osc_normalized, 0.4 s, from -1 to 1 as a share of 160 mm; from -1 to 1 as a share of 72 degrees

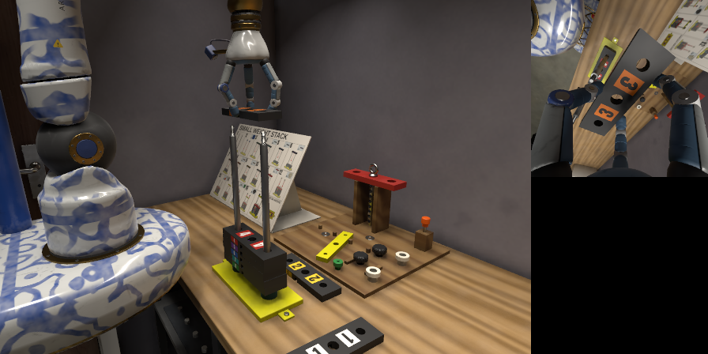R 388 13 372, 1 1 -100, 100 -1 1, 76, tips 0 -34 148, 49 30 150, -39 26 148. Base. Camera 21 -615 431, 52 81 -28, 84 -54 -3

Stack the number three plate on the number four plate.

[-0.029, -0.238, 0.012, 0.000, 0.000, 0.000, 0.14, 0.000, 0.000, 0.000, 0.007, -0.007, -0.006, 0.000, 0.000, 0.000, 0.000, 0.000, 0.000]
